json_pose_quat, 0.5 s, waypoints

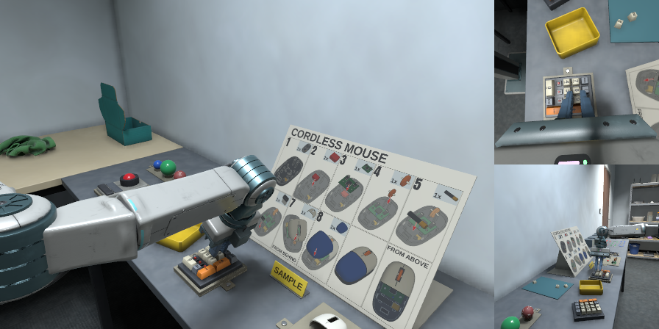R 477 -256 54, -2 47 -88, 100 4 -1, 13. Camera 138 -791 505, 57 73 -38, 79 -62 -1
{"arm": {"position": [0.477, -0.256, 0.054], "rotation": [0.178, -0.673, -0.698, -0.167], "gripper": 0.013}}

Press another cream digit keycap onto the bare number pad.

{"arm": {"position": [0.477, -0.256, 0.056], "gripper": 0.018}}
